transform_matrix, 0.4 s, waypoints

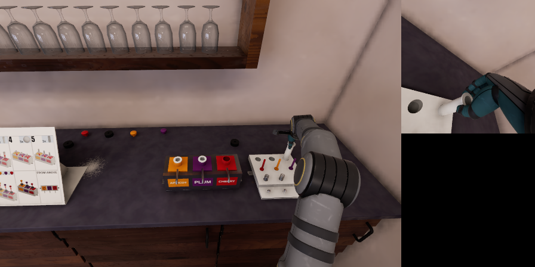R 612 -263 118, 2 -9 -100, 87 -50 6, 20, tips 12 22 105, 18 53 105, 4 54 105. Base. Camera 26 155 662, 78 -3 -63, -4 -100 0
matrix: 0.501 0.865 0.018 0.612 0.863 -0.497 -0.094 -0.263 -0.073 0.063 -0.995 0.118; gripper: 0.020; thumb: 0.012 0.022 0.105; index: 0.018 0.053 0.105; middle: 0.004 0.054 0.105
base: 0.000 0.000 0.000

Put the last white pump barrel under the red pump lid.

matrix: 0.500 0.866 0.019 0.599 0.863 -0.497 -0.094 -0.222 -0.072 0.063 -0.995 0.207; gripper: 0.004; thumb: 0.014 0.028 0.103; index: 0.017 0.049 0.104; middle: 0.004 0.051 0.104
